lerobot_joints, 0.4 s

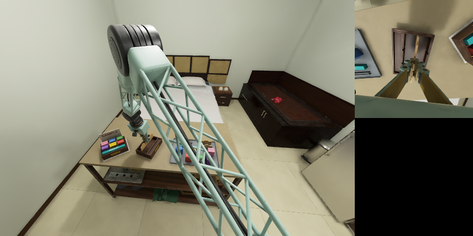R joints -42 53 96 -25 27 -100, 718 532 901, 22 -7 -97, 28 96 0, 4. Torso joints 223. Camera 66 217 1665, 79 7 -61, 8 -100 0
{"j1.pos": -42.0, "j2.pos": 52.8, "j3.pos": 95.8, "j4.pos": -25.2, "j5.pos": 26.8, "j6.pos": -99.7, "grip.pos": 2, "t1.pos": 223.0}

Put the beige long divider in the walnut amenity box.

{"j1.pos": -42.6, "j2.pos": 53.2, "j3.pos": 96.7, "j4.pos": -30.2, "j5.pos": 25.6, "j6.pos": -94.0, "grip.pos": 0, "t1.pos": 223.0}
